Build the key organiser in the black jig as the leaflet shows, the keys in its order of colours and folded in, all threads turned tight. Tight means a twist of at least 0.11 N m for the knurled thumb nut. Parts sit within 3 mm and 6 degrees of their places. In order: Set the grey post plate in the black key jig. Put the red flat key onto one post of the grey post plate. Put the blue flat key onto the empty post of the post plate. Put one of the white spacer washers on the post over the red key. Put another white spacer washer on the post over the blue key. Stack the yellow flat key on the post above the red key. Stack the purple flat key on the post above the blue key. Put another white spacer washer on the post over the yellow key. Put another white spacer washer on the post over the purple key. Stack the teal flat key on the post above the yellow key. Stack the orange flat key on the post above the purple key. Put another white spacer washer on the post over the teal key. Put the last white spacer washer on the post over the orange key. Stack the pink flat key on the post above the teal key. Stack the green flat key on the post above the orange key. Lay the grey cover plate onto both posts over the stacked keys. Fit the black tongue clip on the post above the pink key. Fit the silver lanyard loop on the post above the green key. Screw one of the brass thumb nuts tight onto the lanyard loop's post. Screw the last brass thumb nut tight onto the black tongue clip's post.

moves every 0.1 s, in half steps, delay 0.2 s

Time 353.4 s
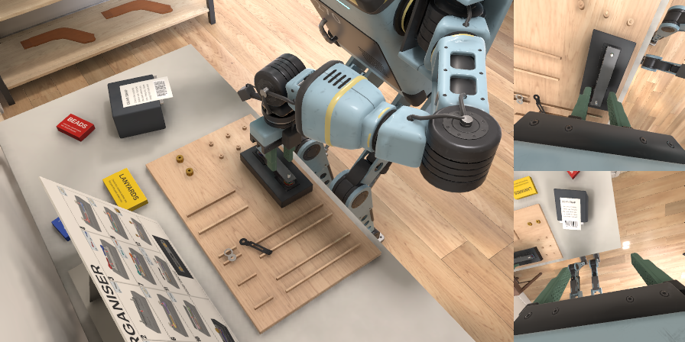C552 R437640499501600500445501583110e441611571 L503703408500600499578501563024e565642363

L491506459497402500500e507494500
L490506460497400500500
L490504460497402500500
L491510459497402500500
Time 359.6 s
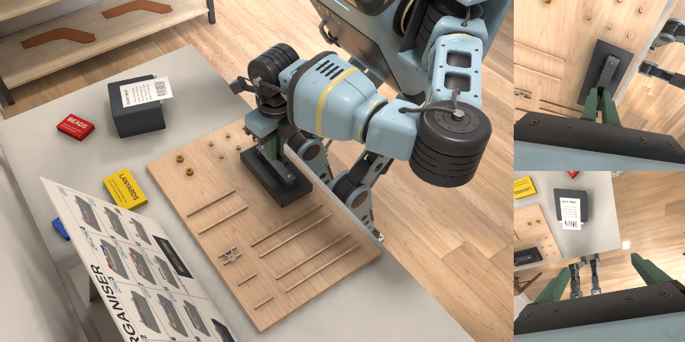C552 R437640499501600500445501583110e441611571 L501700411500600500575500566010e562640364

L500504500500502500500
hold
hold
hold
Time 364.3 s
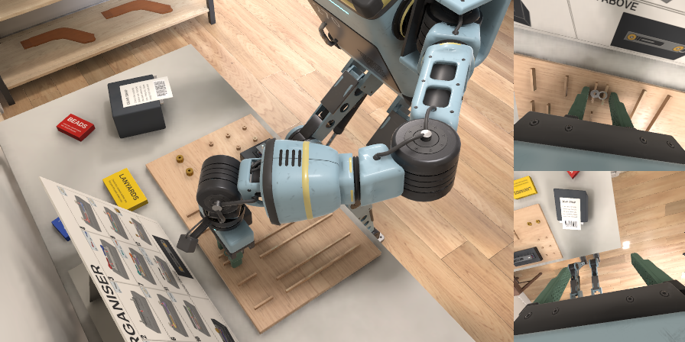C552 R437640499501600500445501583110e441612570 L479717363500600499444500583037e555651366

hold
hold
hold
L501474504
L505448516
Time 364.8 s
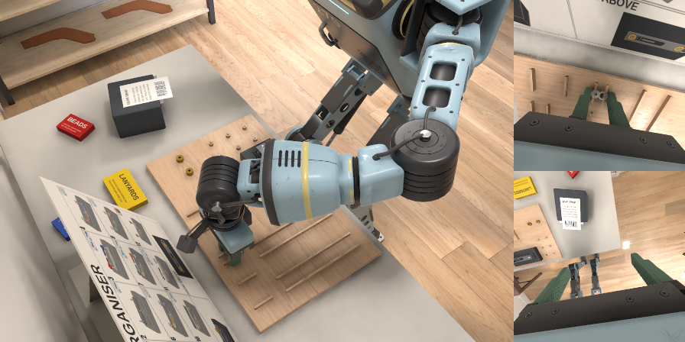C552 R437640499501600500445501583110e441612570 L479717363500600500444500583029e555651366

L513448553e515470496
L523466593500498500500e515474496
L527478615
L528486619502496499500
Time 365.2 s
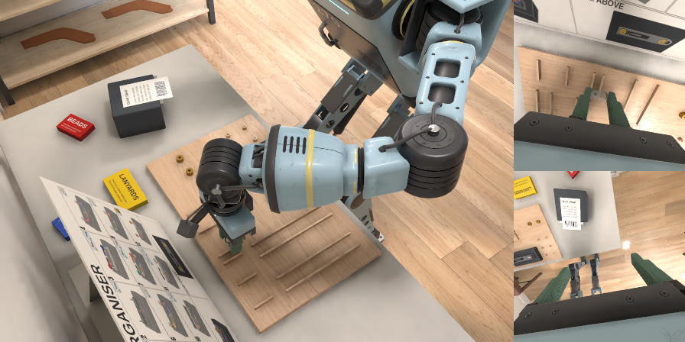C552 R437640499501600500445501583110e441612570 L481709368500600500444500583029e557647365

L526488621502496499500
L526488621e480484507
L528488617500498500500
L527488612500496500500
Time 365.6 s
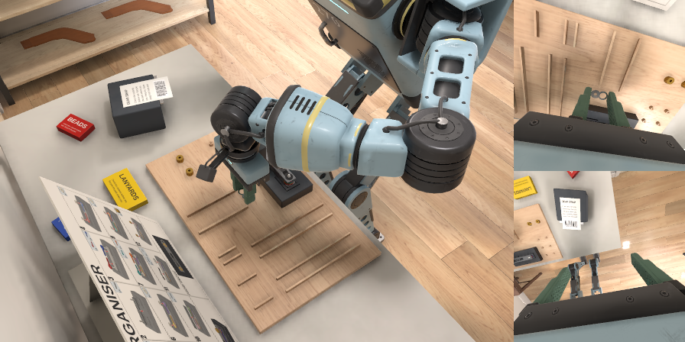C552 R437640499501600500445501583110e441612570 L486705393500600500442500582029e558644365

L521490594
L517492575
L512500549
L506506528502500499500
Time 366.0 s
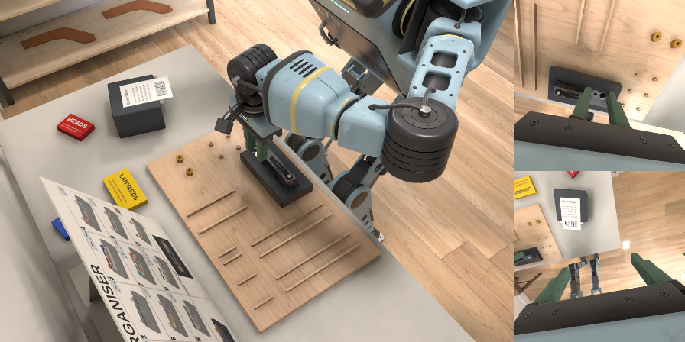C552 R437640499501600500445501583110e441612571 L491703415499600499441500580029e551641368

hold
L500502503
hold
hold
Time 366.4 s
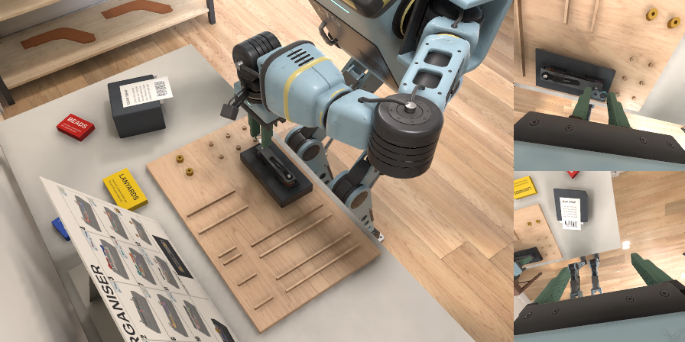C552 R437640499501600500445501583110e441612570 L493703424500600500440500580029e547642370

hold
L500512500500498500500
L501522502
L501522502
L500514500
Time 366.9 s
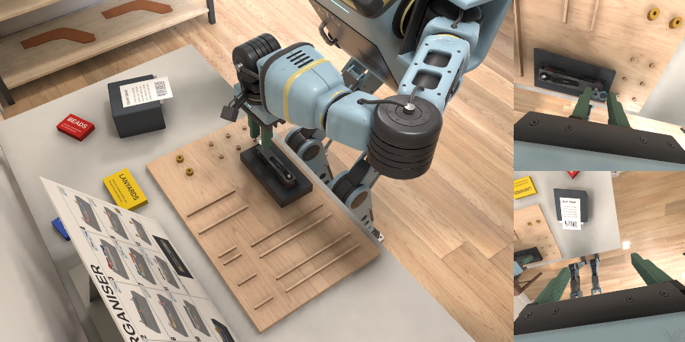C552 R437640499501600499445501583110e441612571 L493705424500600500440500580029e547642370

L500508500
hold
hold
hold
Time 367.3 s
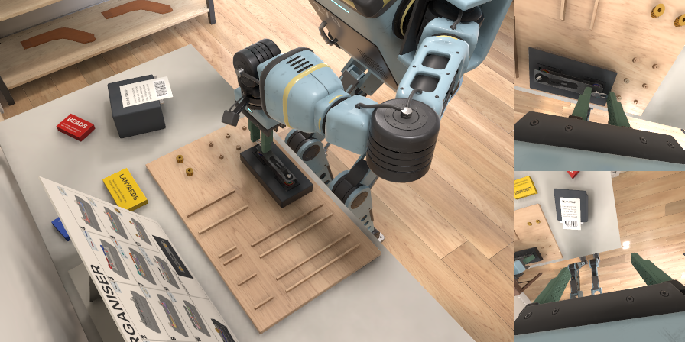C552 R437640499501600499445501583110e441612571 L493707424500600500440500580029e547644370

L500504500
L500506500
hold
L500506500500500500508
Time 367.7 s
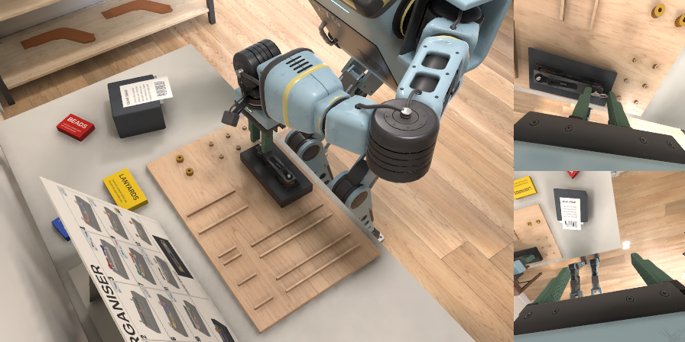C552 R437640499501600500445501583110e441612571 L493707424500600500440500580029e547644370

hold
hold
L500500500
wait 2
L497478500e500480503
L489458498500494500500
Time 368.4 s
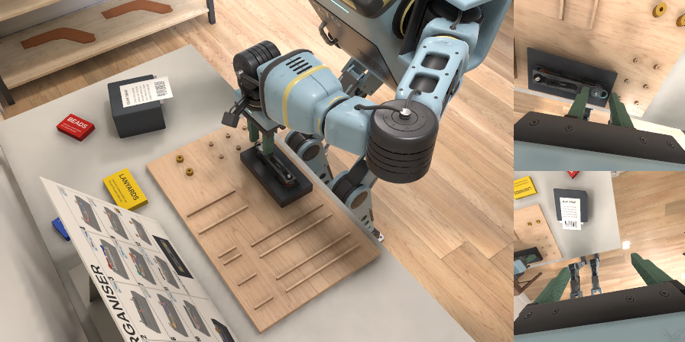C552 R437640499501600500445501583110e441612571 L493708424500600500440500580037e547644370

L457468490500476500500
L423494481502458499500
L402512477500448500500
L401522475498446501500
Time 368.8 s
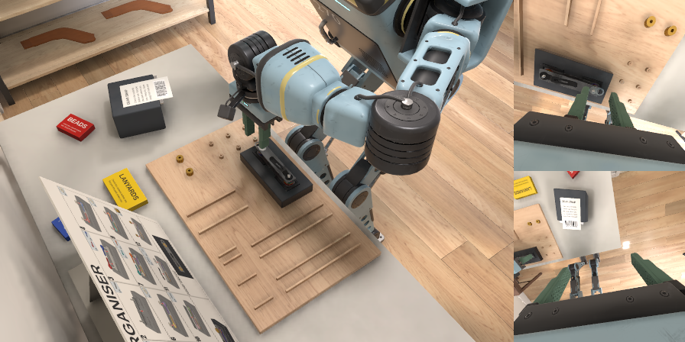C552 R437640499501600500445501583110e441611571 L489702423500600500434500575037e545641371

L403526475500448503500e445512534
L410524478501450502500e449510536
L425518481500460500500
L441512485498470501487
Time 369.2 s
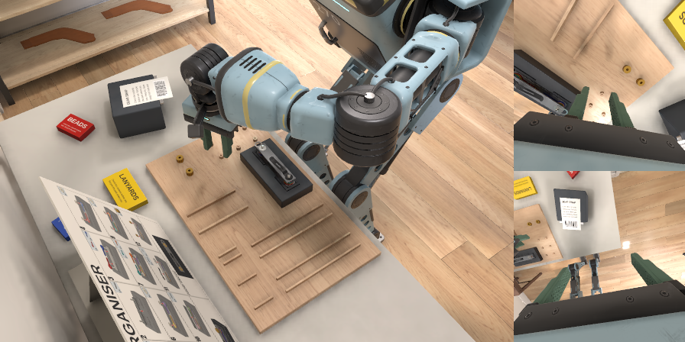C552 R437640499501600499445501583110e441612570 L468706418500600500410500544037e533643378

L464518489498480501500
L481514495500490503500
L493508498500496503500
hold
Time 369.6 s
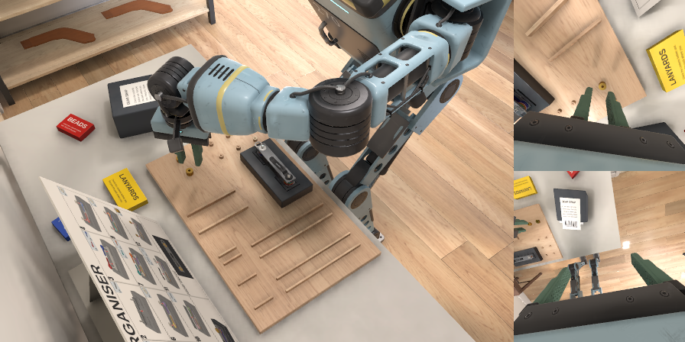C552 R437640499501600500445501583110e441612570 L456710415501600500402501521024e525646384

hold
L500500500500500500500
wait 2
L500518500
L500532500
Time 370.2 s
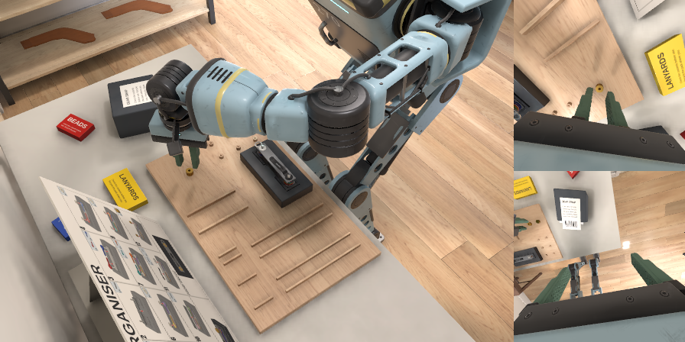C552 R437640499501600500445501583110e441612570 L455711414500600500402500519024e525647384

L500532500
L499522498
L500512500
L500504500
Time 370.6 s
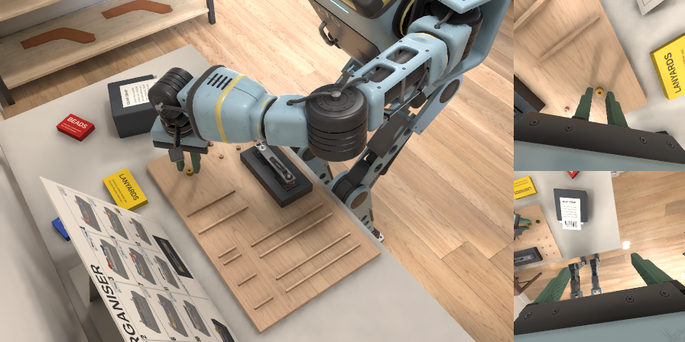C552 R437640499501600500445501583110e441612570 L455715414500600500402500519024e525650384

hold
L500500500500500500476
hold
hold
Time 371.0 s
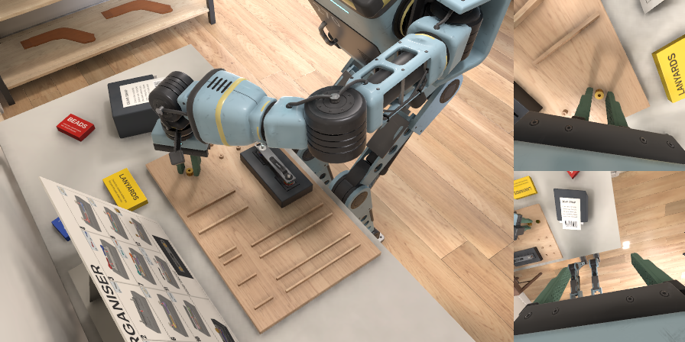C552 R437640499501600499445501583110e441612570 L455717414500600500402500519024e525650384

hold
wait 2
L506478501500498500500
L517458502500492500500
L548454511500478500500e532464473
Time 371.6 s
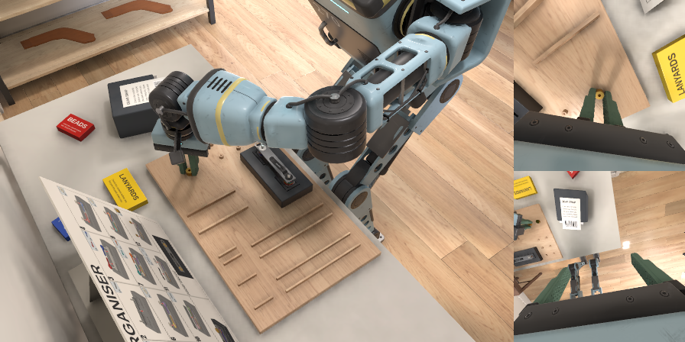C552 R437640499501600500445501583110e441612570 L455717414500600500402500519015e525650384

L582460518500466500500
L600462519500458500500
L604466521502456499500
L600468522502456499500e556472468
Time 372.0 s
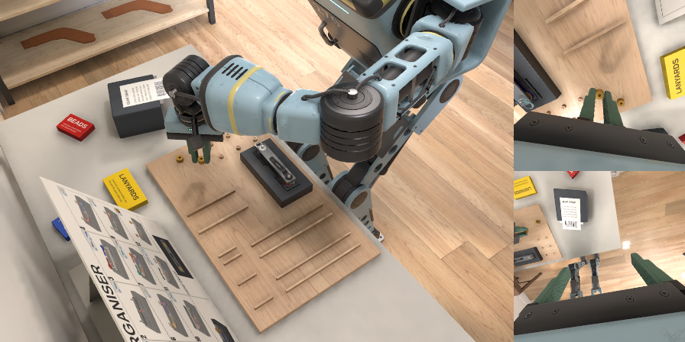C552 R436640499501600499445501583110e441612570 L465709416499600499400499504015e531644379

L590470519500460497500
L575478516500468497500
L558486514502474499500
L536500508502484499500
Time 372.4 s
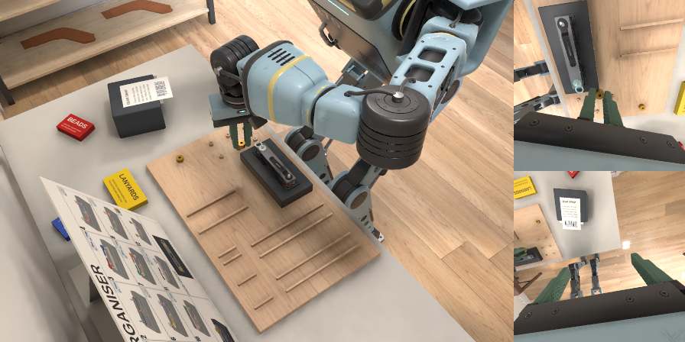C552 R437640499501600500445501583110e441613570 L486701421499600500404499473015e544639371

L516510505500492500500
L504512502
L500504500
hold
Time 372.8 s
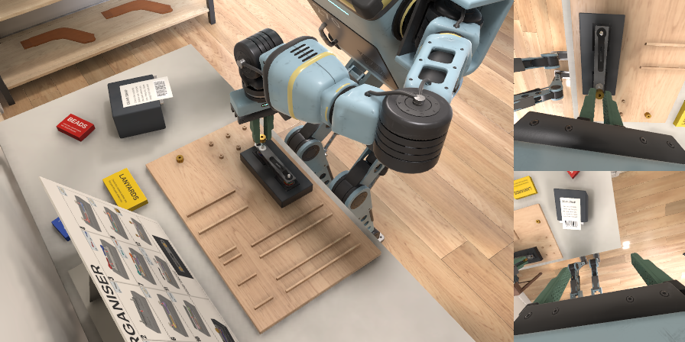C552 R437640499501600499445501583110e441613570 L494701423499600500408499460015e549638369

hold
hold
L500512500
L502522499
L502522499
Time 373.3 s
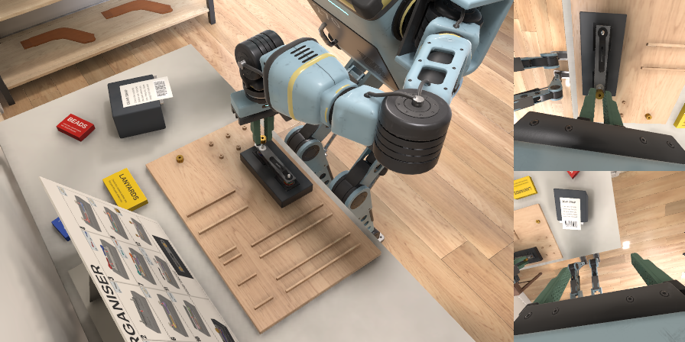C552 R437640499501600500445501583110e441613570 L494701423499600500408499460015e549639369

L499514498
hold
hold
hold
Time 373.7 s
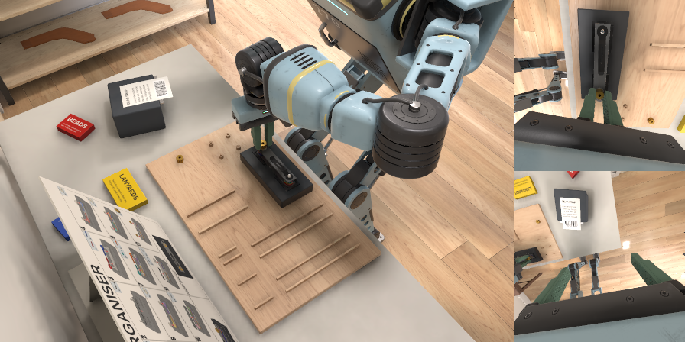C552 R437640499501600500445501583110e441613570 L494705423499600500408499460015e549641369

L500500500500548500500
L501502502499598498500e497498502
L501502502499616498500
L500502500502618499500
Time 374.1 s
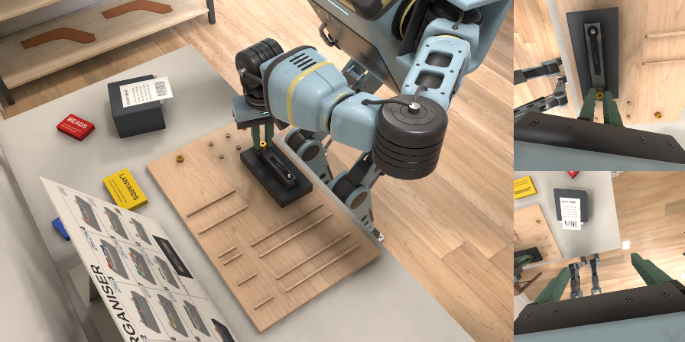C552 R437640499501600500445501583110e441613570 L494705423499600500401499484015e549641369

L500502500502620499500e500506497
L500502500502618499500
L501502502500618500500e498504501
L500502500500618500500
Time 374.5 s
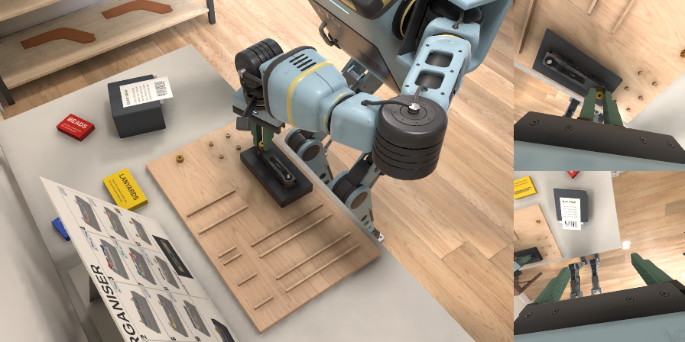C552 R437640499501600500445501583110e441612570 L494706423500600500425500566015e549642369

L500502500500618500500
L500502500500620500500e500502500
L500502500500620500500
L500502500499618498500
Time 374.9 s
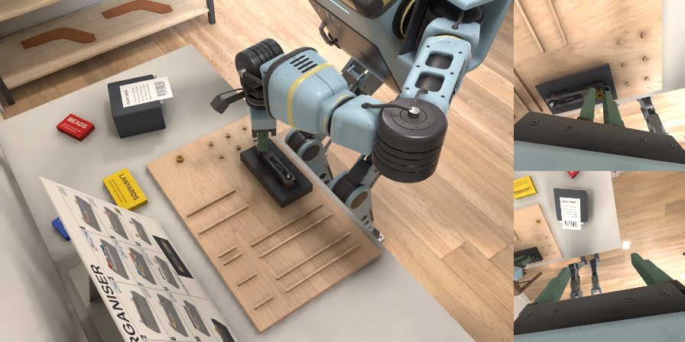C552 R437640499501600500445501583110e441612570 L494706423500600500504500600015e549643369

L500502500500618500500e498500501
L500502500500618500500
L500502500500620500500
L500502500500620500500e500502500
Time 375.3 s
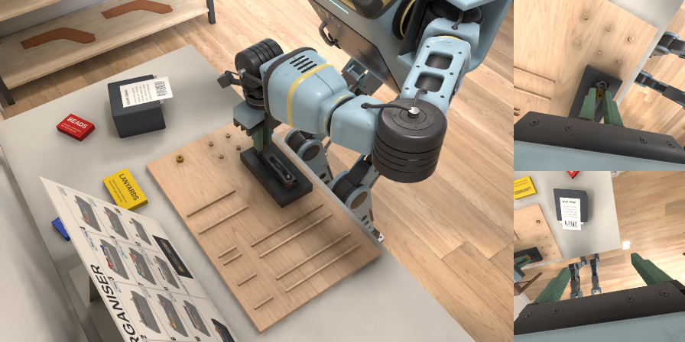C552 R437640499501600500445501583110e441612570 L494706423500600500579500561015e549643369

L500502500500618500500
L500500500500618500500
L500500500500618500500e500502500
L500500500500618500500
